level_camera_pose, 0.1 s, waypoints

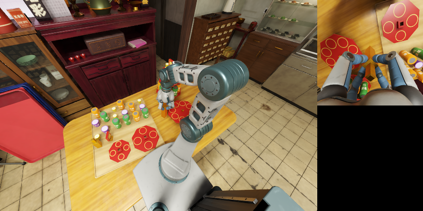R 43 586 467, -1 100 1, -81 -1 58, 25, tips 0 -21 156, 22 0 157, 0 23 157, -22 0 157. Base. Camera 1545, 0 78 63, 100 0 0
R511647367499600501419499558025t500500500i500500500m500500500r500500500 B500500500

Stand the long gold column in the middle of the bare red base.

R533647379500600502433499574011t500523487i466500478m500464477r534500478
